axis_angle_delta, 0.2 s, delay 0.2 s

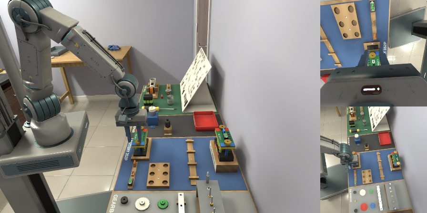R 416 -162 119, 0 1 -100, -98 21 0, 30. Base. Camera 439 -854 623, 11 87 -48, 99 -16 -6

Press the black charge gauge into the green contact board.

position: -2.5 -9.1 -1.1; rotation: -0.84 -0.52 0.17 0.5
base: 0.0 0.0 0.0
